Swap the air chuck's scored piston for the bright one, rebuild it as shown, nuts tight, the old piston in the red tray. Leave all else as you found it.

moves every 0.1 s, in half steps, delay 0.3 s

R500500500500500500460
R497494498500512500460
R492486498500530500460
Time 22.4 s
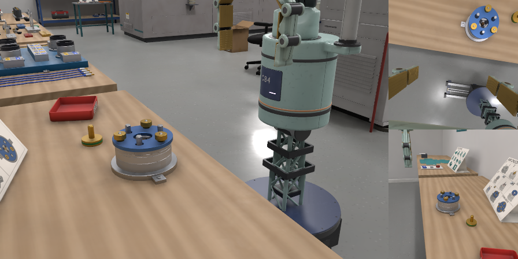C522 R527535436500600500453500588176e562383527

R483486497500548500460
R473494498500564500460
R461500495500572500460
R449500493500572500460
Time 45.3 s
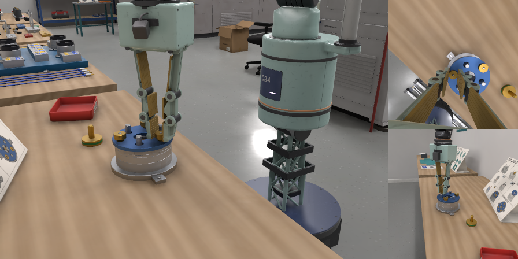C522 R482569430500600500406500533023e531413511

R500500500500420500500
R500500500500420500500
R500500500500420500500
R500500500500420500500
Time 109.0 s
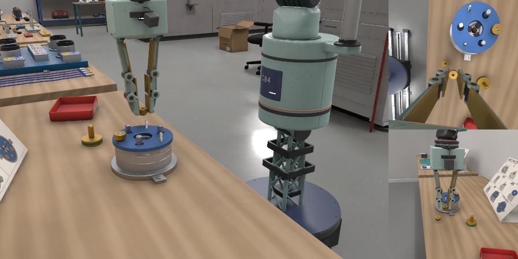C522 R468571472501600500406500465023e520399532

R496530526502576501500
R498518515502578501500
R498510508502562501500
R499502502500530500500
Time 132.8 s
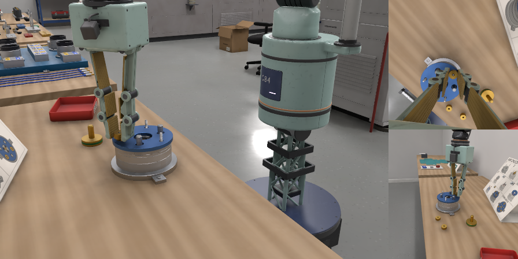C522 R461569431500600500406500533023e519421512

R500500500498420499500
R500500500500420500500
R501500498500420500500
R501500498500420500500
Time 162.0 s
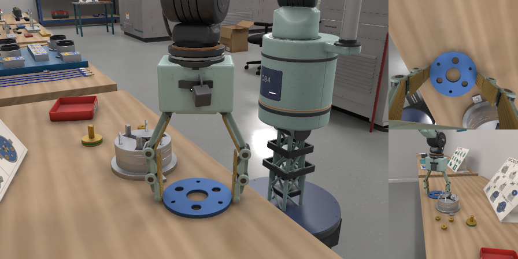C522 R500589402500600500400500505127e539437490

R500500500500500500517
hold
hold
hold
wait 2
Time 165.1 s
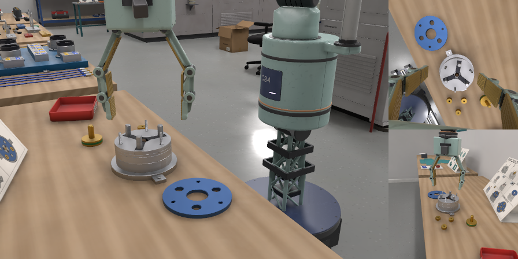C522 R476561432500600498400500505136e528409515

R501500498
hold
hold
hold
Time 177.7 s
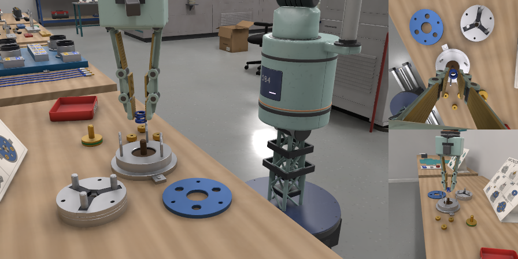C522 R472560437499600500400499505023e526408517

R390518525
R399542521
R420568517
R453584509
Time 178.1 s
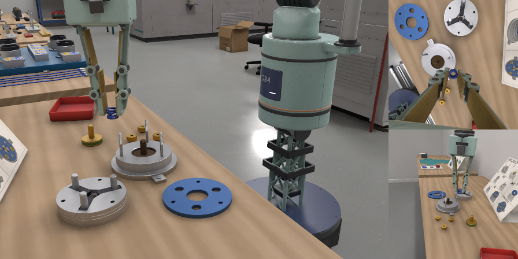C522 R453559441501600501400501505023e518413519

R479582504
R495570501
R502556501
R503536499499500502500
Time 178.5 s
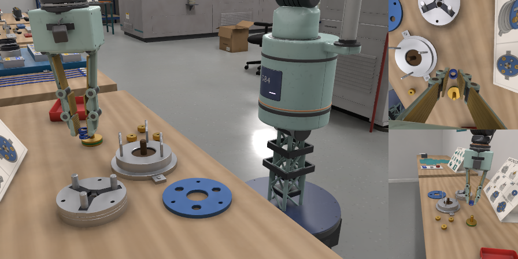C522 R439574444502600501400502505023e505426519

R501520498
R500510500
hold
hold
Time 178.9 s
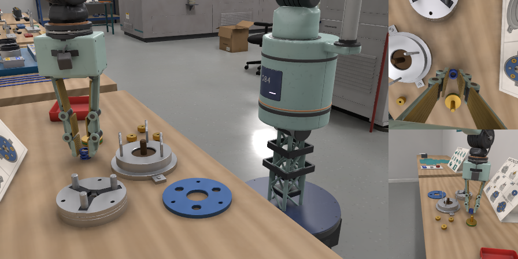C522 R438584444500600500400500505023e503432516

R502502501500500500512
hold
hold
hold
hold
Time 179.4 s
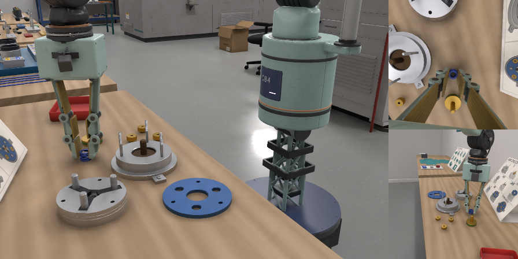C522 R438585444500600500400500505023e502433516

hold
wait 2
R500486500
R500468500
R500440500
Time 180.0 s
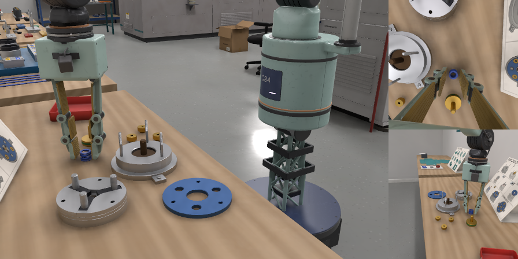C522 R438585444500600500400500505036e502433516

R503420499500500500492
R516410496
R537418492
R572446485
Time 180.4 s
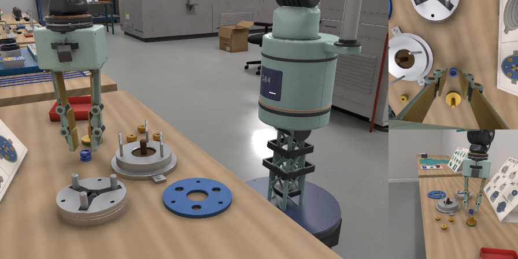C522 R438579444500600500400500505036e504429518

R600472476
R614492473
R609500477
R582506484
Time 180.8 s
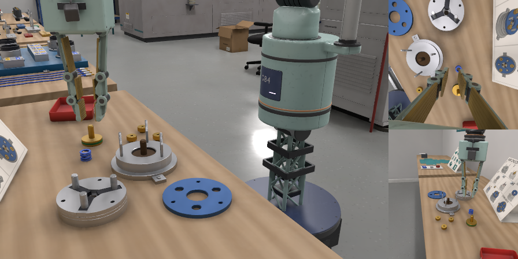C522 R444563443499600499400499505028e512417521

R551512489
R522510494
hold
hold
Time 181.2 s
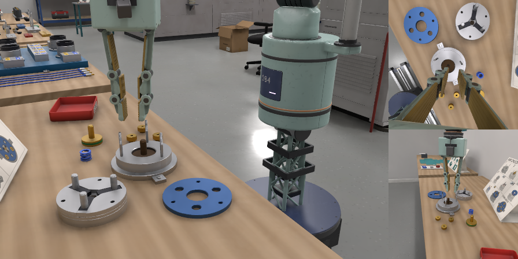C522 R469561437498600500400498505028e525409517

hold
R501514498
R501528498
R501548498
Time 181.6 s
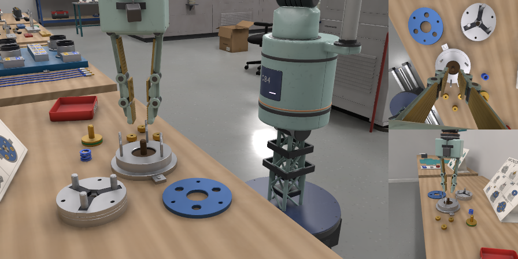C522 R472562437499600500400499505028e526409517

R500556500
R500554500
R500542500
R502528501
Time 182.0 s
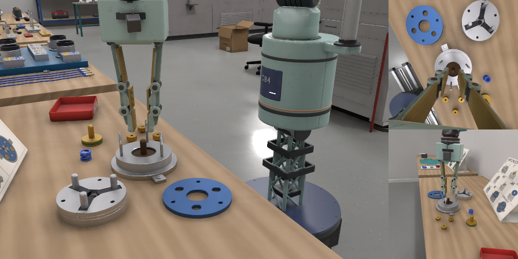C522 R472568436500600500400500505028e525413515

R500518500
hold
hold
hold
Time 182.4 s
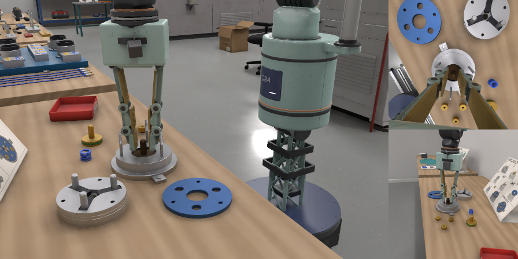C522 R472577436500600500400500505028e523418512

R500500500500500500472
hold
hold
hold
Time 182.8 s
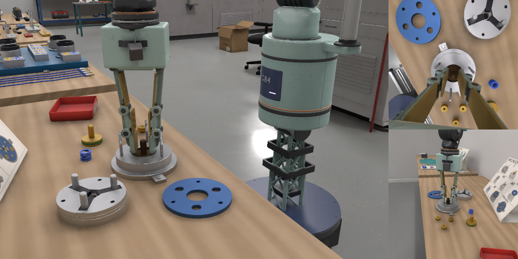C522 R472579436500600500400500505028e523418511

hold
hold
hold
hold
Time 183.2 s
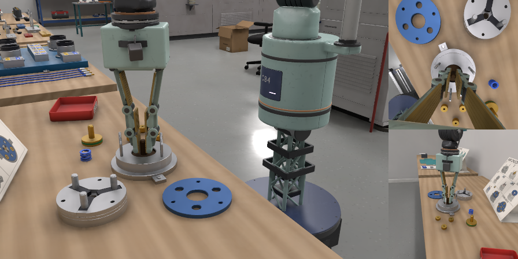C522 R472579436500600500400500505013e523418511

R500490500
R500478500
R500456500
R500438500
R500426500
R500422500
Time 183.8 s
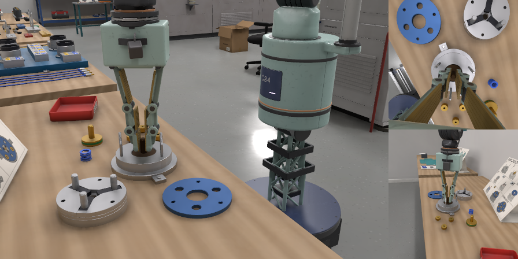C522 R472577436500600500400500505012e523417512

R499426502
R493438508
R478464529
R462486552
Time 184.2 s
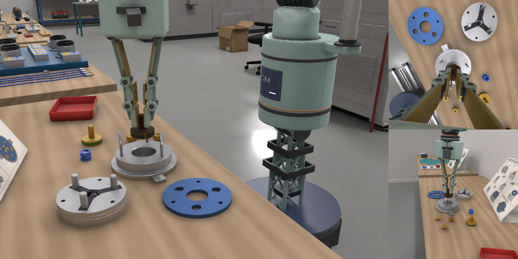C522 R472562437500600500400500505012e526409517

R443496576
R433496593
R426500600
R426498600
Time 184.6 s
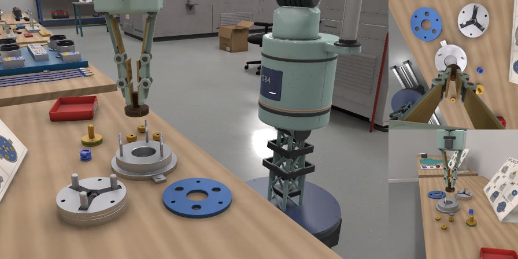C522 R469554441500600500400500505012e526404523

R428496601
R428498601
R428498601
R427500599
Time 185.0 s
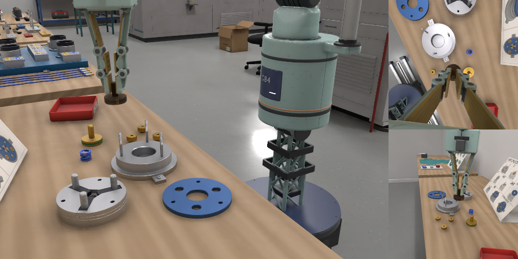C522 R454553461501600499400501505012e516399535

R427504599
R426514600
R428538601
R429558600
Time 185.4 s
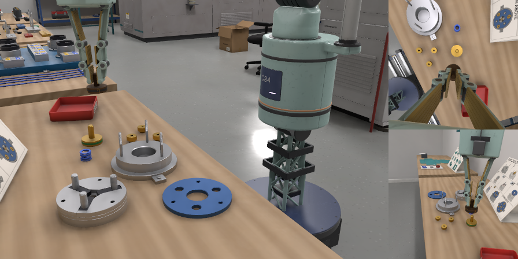C522 R437553486501600499400501505012e508397547

R429564595
R437552586
R455534564
R472522539
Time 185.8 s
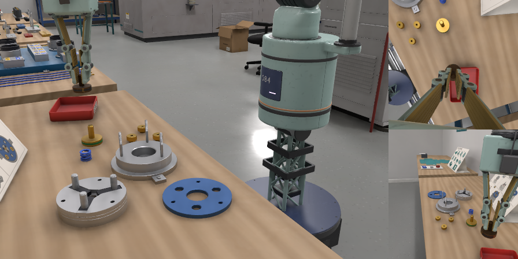C522 R420561508501600499400501505012e496401558

R488508516
hold
R501498498
hold
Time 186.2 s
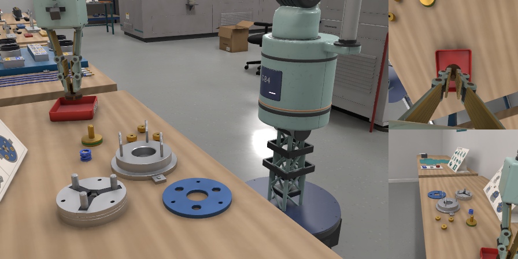C522 R410570523501600499400501505012e486406565

R501502498
R501512498
R500526500
R500538500
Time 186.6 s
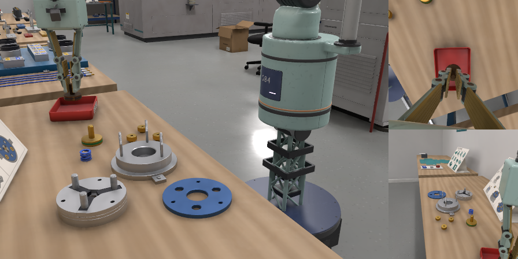C522 R410571524500600500400500505012e486406564

R500542500
R500530500
R500516500
R500506500
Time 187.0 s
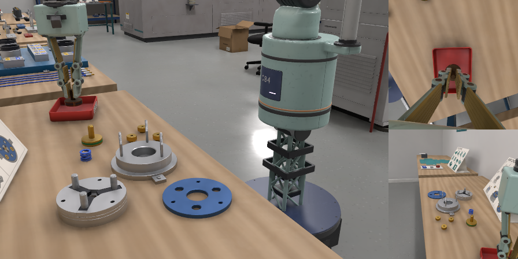C522 R410576524500600500400500505012e484409563

hold
hold
R500498500
hold
